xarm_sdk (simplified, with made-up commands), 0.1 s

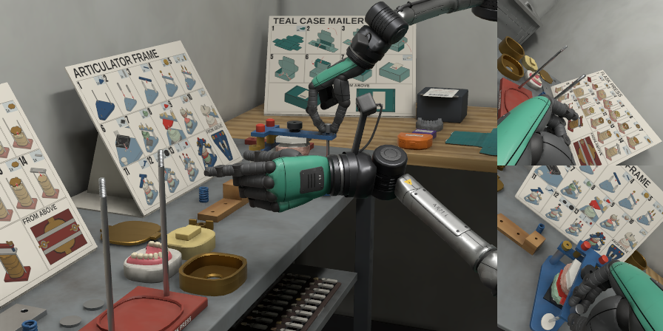R 539 -111 134, -2 1 -100, 100 -3 -2, 6, tips 15 37 124, 24 57 125, 6 58 125, -10 43 56, -22 41 51. L 552 315 168, 99 -13 -1, -13 -99 -1, 63, tips 14 6 124, 15 -100 125, 6 -43 74, -10 -41 66, -21 -39 60. Base. Camera 94 1347 479, 37 -89 -27, -92 -38 -1
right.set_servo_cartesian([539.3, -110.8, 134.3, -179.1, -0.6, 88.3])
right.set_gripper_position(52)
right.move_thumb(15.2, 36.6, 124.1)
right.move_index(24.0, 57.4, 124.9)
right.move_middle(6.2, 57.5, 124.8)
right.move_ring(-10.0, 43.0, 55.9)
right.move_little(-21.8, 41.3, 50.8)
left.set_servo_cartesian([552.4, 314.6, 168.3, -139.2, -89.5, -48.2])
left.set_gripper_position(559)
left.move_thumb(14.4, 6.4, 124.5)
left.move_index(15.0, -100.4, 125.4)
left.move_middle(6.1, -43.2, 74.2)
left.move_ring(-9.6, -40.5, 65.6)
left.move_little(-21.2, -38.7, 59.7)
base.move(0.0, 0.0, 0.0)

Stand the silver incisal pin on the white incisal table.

right.set_servo_cartesian([538.5, -110.9, 133.3, -179.2, -0.6, 88.3])
right.set_gripper_position(0)
right.move_thumb(16.2, 45.8, 121.2)
right.move_index(22.8, 52.0, 123.1)
right.move_middle(5.5, 53.7, 123.4)
right.move_ring(-10.2, 43.2, 55.8)
right.move_little(-21.1, 40.5, 51.5)
left.set_servo_cartesian([552.4, 314.7, 168.3, -139.5, -89.5, -47.9])
left.set_gripper_position(555)
left.move_thumb(14.5, 6.2, 124.5)
left.move_index(15.0, -100.6, 125.6)
left.move_middle(6.1, -43.2, 74.3)
left.move_little(-20.9, -38.8, 59.8)
base.move(0.0, -0.1, 0.0)
